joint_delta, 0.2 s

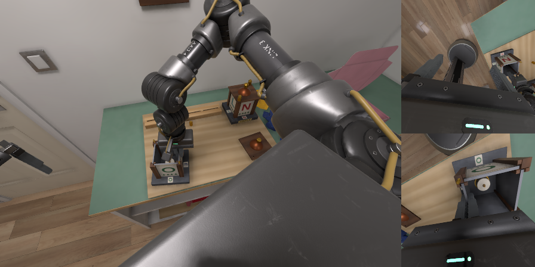R joints 102 19 -118 127 -64 -5 46, 397 -154 129, 0 0 -100, 54 84 0, 4. L joints 135 30 -106 134 -67 33 -138, 375 185 361, -1 0 -100, 46 -89 0, 110. Torso joints 812. Base. Head -36 53. Camera 110 -43 659, 48 -35 -80, -59 -81 0

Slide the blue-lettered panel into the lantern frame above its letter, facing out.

R498500500499500498499496 L500500500499500500499500 B500500500
